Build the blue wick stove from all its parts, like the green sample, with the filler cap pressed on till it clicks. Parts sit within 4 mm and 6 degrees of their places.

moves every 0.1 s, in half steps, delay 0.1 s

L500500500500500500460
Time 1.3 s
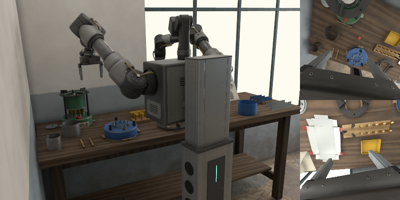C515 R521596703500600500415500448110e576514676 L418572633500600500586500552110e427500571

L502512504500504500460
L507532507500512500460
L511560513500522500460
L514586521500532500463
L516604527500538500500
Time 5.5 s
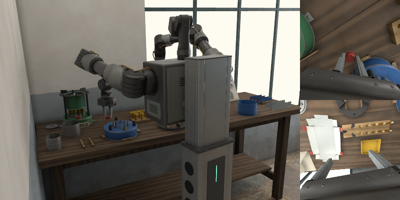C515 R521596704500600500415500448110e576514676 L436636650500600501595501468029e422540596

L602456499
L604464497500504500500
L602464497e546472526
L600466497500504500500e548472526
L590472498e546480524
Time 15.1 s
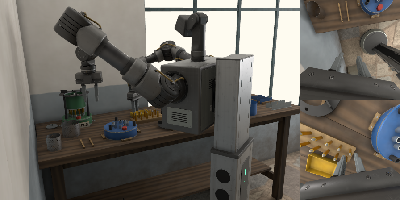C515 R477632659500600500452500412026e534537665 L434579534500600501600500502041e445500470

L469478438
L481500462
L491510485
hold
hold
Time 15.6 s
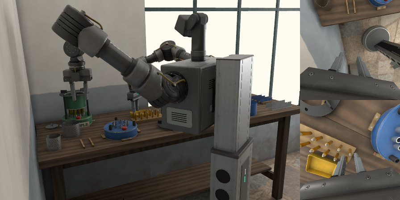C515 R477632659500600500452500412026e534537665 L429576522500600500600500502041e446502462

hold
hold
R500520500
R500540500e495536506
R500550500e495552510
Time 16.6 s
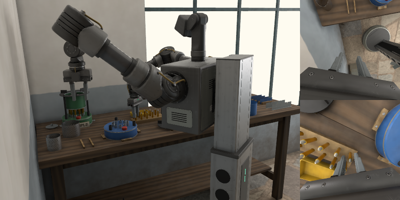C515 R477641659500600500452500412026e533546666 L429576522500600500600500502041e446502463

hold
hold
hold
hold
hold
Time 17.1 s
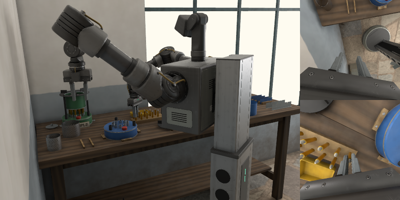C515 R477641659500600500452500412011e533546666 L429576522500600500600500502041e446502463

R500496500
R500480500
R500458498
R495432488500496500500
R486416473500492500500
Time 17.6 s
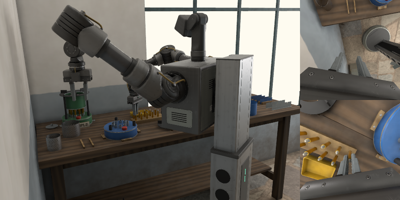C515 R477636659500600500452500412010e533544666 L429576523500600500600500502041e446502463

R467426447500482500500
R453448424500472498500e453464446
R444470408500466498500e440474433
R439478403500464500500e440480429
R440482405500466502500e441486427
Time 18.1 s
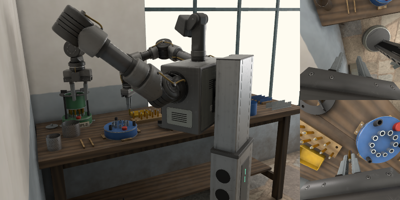C515 R467622643501600500471500404010e526534657 L429576522500600500600500502041e446502463

R442482405500464500500e443490421
R444484404500464500500e444492414
R444486404500466500500e448494410
R446494410500468502500
R451504420500470502500
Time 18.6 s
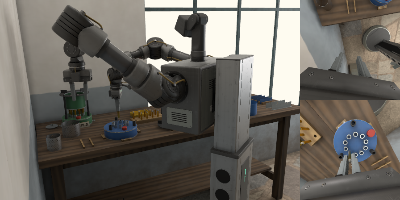C515 R452618617500600500503500400010e510531632 L429576522500600500600500502041e446502463

R470520450500480500500
R486528477
R496522496
hold
hold
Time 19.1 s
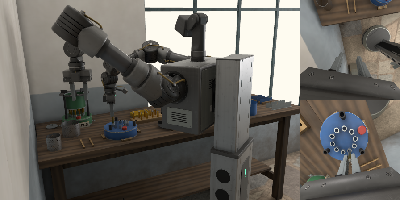C515 R447623610501600500512500401010e506535625 L429576522500600500600500502041e446502463

hold
hold
R500502502
R500506504
R500508502
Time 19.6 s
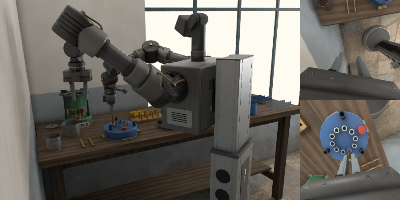C515 R447623610500600500512500401010e506535625 L429576522500600500600500502041e446502463

R500508500
R500510500500498500500
R500510500
R500512500
R502510500
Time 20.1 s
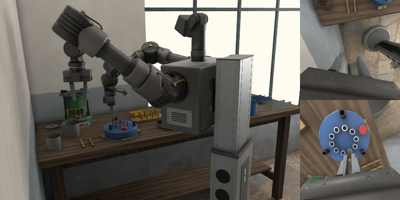C515 R447625611500600500513500401010e505537625 L429576522500600500600500502041e446502463

R502510500
R500510500
R500510500
R500510500
R500508500500500502510
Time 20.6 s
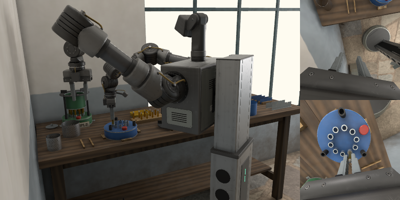C515 R447628610500600500513500401010e505539625 L429576522500600500600500502041e446502463

R502504500500500500508
hold
hold
R500500500
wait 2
R500480500
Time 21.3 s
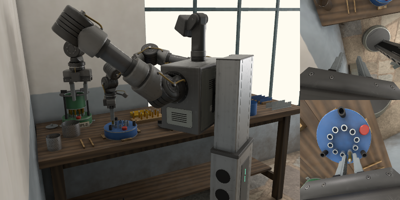C515 R447629611500600500513500401018e505539625 L429576522500600500600500502041e446502463

R500458500
R503426506
R509412515500496502508e522436504
R522424544500488500500e534438525
R534452573500480500500e541456551
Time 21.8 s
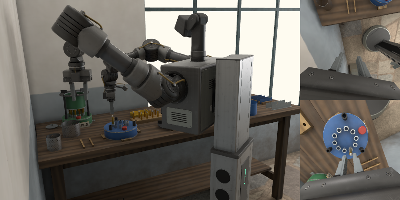C515 R448617612500600500514500401018e507531625 L428576522500600500600500502041e446502463

R542490595500478500500e544478570
R545516601498476500500e543494575
R545532603500474498500e540504569
R545534601500474500500e540508567
R545534599500474500500
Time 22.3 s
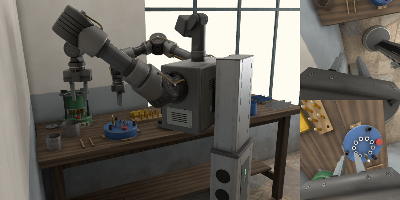C515 R457614633500600500533500405026e518525641 L429576523500600500600500502041e446502463

R547532598500474500500e542522565
R547532600500474500500e542528563
R544534597500476500500e539536561
R540540589500478500500e533538551 L500498500
R532546573500480500500e526546544
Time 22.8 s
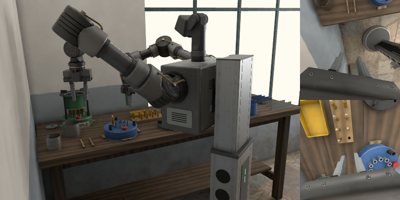C515 R470623660500600500554500416026e529533659 L429576522500600500600500502041e446502463

R520544546502488500500e515542529
R510538521e505532516
R502522504
R500508500500500500500
hold
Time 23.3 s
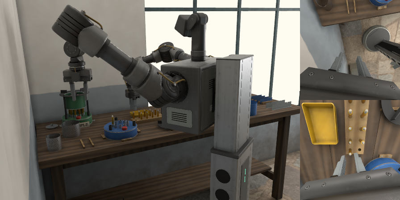C515 R473632669500600500560500420026e531540663 L429576522500600500600500502041e446502463

hold
hold
R500520500
R500540498
R500552498
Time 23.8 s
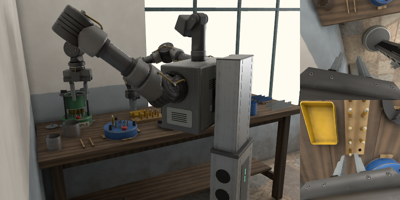C515 R473634668500600500560500420026e531540663 L429576522500600500600500502041e446502463

R500542500
R500526500
hold
R500500500
R500500500500500500474
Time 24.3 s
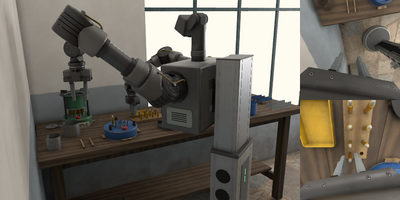C515 R473641668500600500560500420026e530546664 L429576522500600500600500502041e446502463

hold
hold
hold
R502496500
R502478500
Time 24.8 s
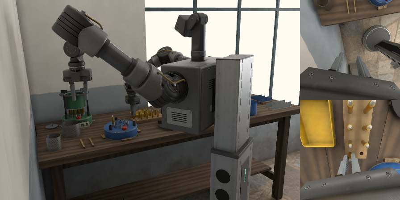C515 R473641668500600500560500420010e530546664 L429576522500600500600500502041e446502463

R500456498
R495430488500496500500
R488416473500492500500e498440480
R471426446500484500500
R459450421502476500500
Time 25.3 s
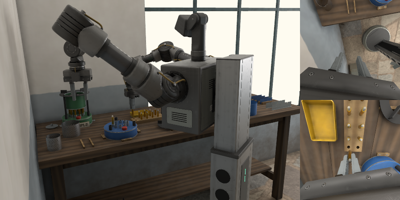C515 R472627665500600500563500422010e531538662 L429576523500600500600500502041e446502463

R450470404500472500500
R445478400500470500500
R447482400500472500500
R449484398500470500500
R447482398500470500500e451488420
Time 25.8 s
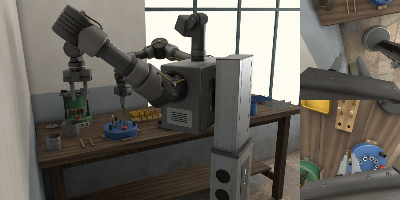C515 R459620642500600500580500440010e520532649 L429576522500600500600500502041e446502463

R447484400500470500500e452488414
R452492408500474500500
R457506419498476500500
R473522448498484500500
R488528477500492502500
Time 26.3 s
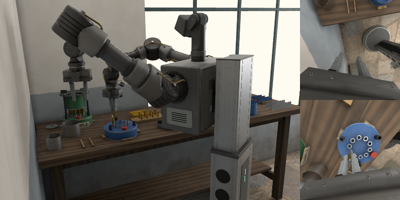C515 R447619619500600500592500460010e509532629 L429576522500600500600500502041e446502463

R498520496
R500508500
hold
hold
hold
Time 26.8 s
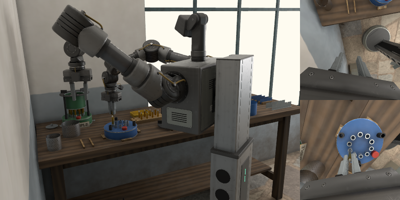C515 R447622617499600500592501461010e507534627 L429576522500600500600500502041e446502463

R500504500
R500508500
R500512500
R500510500
R500510500
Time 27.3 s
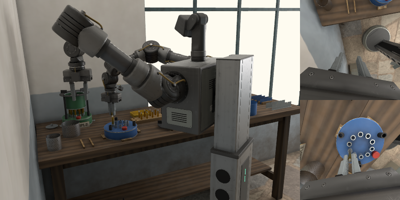C515 R446624617500600500592501461010e506535627 L429576522500600500600500502041e446502463

R502510500
R502510500
R500510500
R500510500
R500510500
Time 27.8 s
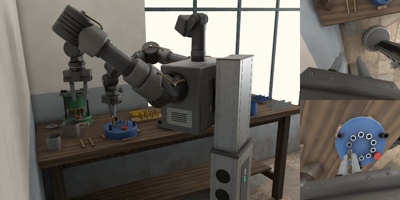C515 R446627617499600500592501461010e506537628 L429576522500600500600500502041e446502463

R500510500
R500510500500500498510
R500506500500500498508
hold
hold
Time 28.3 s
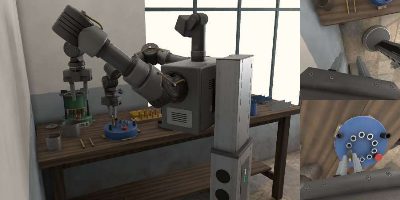C515 R446629617500600500592500461018e505539627 L429576522500600500600500502041e446502463

hold
hold
hold
hold
hold
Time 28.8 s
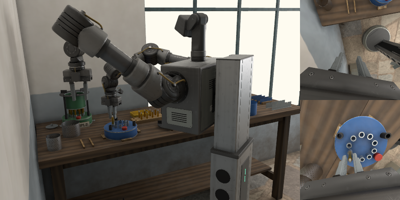C515 R446629617500600500592500461018e505539627 L429576522500600500600500502041e446502463

hold
hold
R502478500
R502456502
R511428511
R524422524500500500508
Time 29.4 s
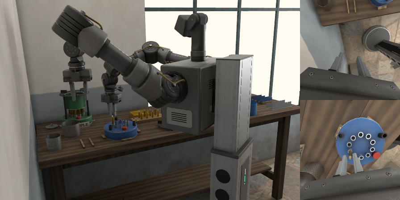C515 R447621618500600500592500461018e507534627 L428576522500600500600500502041e446502463

R545448552
R562490573e555472582
R574522588e562488595
R576530588e562500591
R576532586e564508587
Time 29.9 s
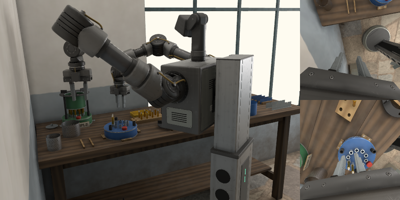C515 R460617633500600500592500461026e517527641 L429576522500600500600500502041e446502463

R575532584e565510579
R575532584e564512573
R575534584e566510567
R571532582e563516561
R564532573500500500500e561528557
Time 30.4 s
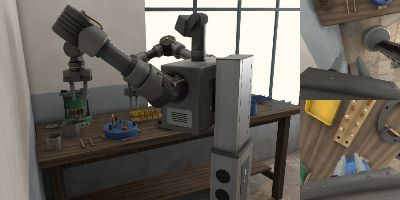C515 R480626656500600500592500461026e536530664 L429576522500600500600500502041e446502463

R547530552e544534544
R524528528e520528524
R507520509e503516508
Re498504500
hold
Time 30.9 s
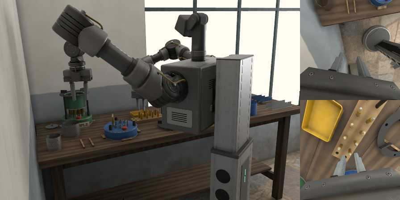C515 R487632663500600500592500461026e542536670 L429576522500600500600500502041e446502463

hold
hold
R500520500
R498540498
R500550498
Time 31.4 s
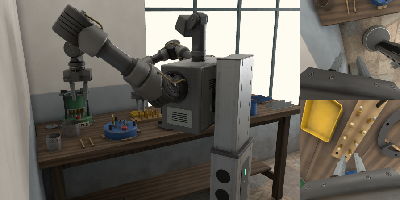C515 R487634663500600500592500461026e542536670 L429576522500600500600500502041e446502463

R500542500
R500524502
R500510500
hold
R500500498500500500474
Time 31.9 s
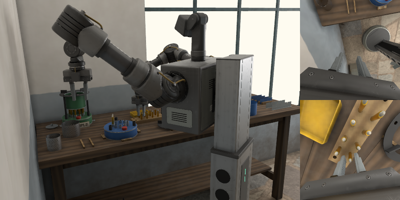C515 R486641663500600500592500461026e540542671 L429576522500600500600500502041e446502463

R500498500
hold
hold
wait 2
R500498500
R500482500
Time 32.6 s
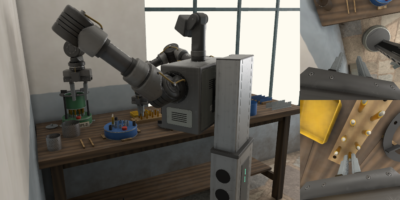C515 R486641663500600500592500461010e540542671 L429576522500600500600500502041e446502463

R500460498
R493434493
R484420481500502500500
R464426459e475452466
R445446439500504500500e452466452
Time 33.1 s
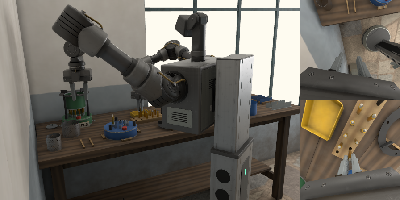C515 R485630662500600500592500461010e541535669 L429576522500600500600500502041e446502463

R429466426500506500500e435482441
R427478420500506500500
R427482420500506500500
R429482420500506500500
R427482420500506500500
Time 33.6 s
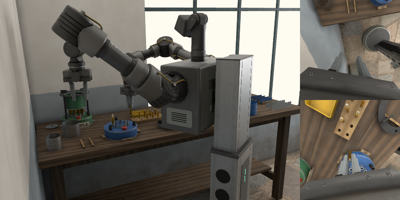C515 R469621644500600500590500457010e527531655 L428576522500600500600500502041e446502463

R429484420500506500500
R433496425500506500500
R442508437
R462520459500502502500
R483526483500502502500
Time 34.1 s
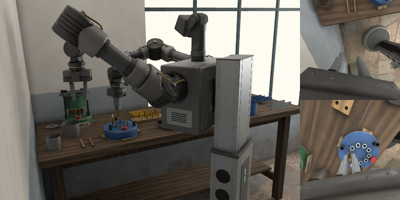C515 R452619625501600500588499453010e511533636 L428576522500600500600500502041e446502463

R496520498
hold
hold
hold
hold
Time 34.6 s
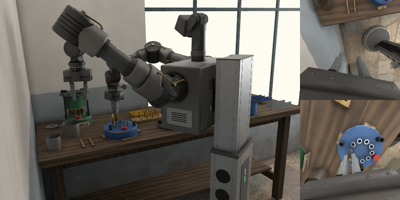C515 R450623623500600500588500452010e509536634 L429576523500600500600500502041e446502463

R502504500
R502508500498500500500
R500510500
R500508500
R500510500e500498498
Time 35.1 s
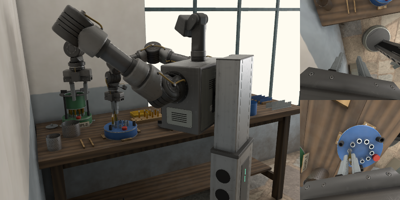C515 R450624623500600499588500452010e509537634 L429576522500600500600500502041e446502463

R500510500e500498498
R500510500e498504498
R502510500
R500510500
R500510500
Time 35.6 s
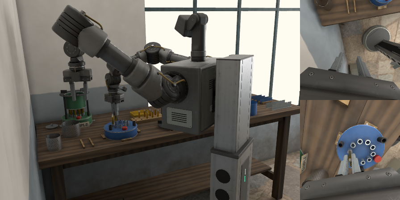C515 R450626623500600499588500452010e509538634 L429576522500600500600500502041e446502463

R500510500
R502510500500500500510
R500506500500500500508
R500502500
hold
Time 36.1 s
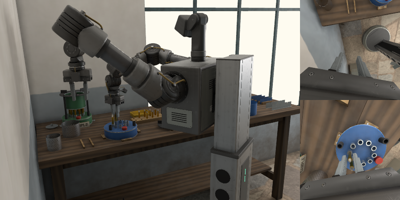C515 R450629623500600499588500452020e508540634 L429576522500600500600500502041e446502463

hold
hold
hold
hold
hold
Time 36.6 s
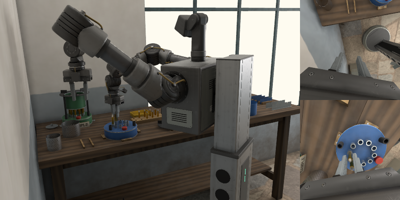C515 R450629623500600499588500452018e508540634 L429576522500600500600500502041e446502463

hold
hold
R500480500
R502458502
R511438515
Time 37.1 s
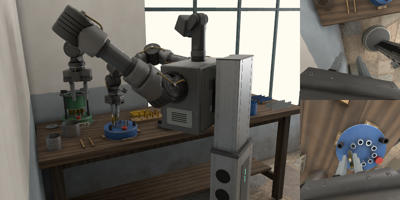C515 R450628623500600499588500452018e509539634 L429576522500600500600500502041e446502463

R525436534500500500508
R542460563
R555494584
R562518595
R562522595e556498571
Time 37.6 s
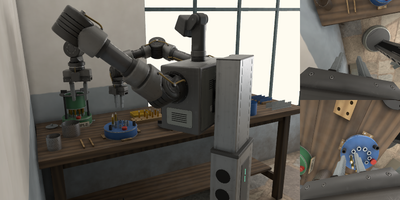C515 R457617634500600500588500452026e517531644 L429576522500600500600500502041e446502463

R562520593
R562518591
R562520593502500500500
R562522595
R558530587
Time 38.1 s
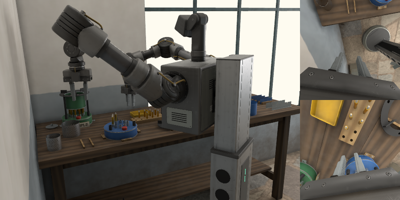C515 R474623659500600500588500452026e534533663 L429576522500600500600500502041e446502463

R548536572
R530540544
R514534521
R502522504
R500508500
